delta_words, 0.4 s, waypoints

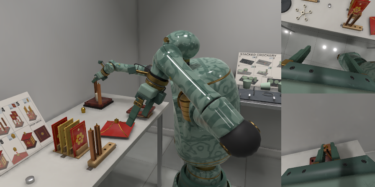R -365 486 1677, -71 61 35, 44 -1 90, 17. L -15 321 675, -43 90 4, 40 15 90, 110. Base. Camera 649, -1 33 94, 100 2 0

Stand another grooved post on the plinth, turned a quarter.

R right 2 up 1 tipaway 0 open 16 L right 0
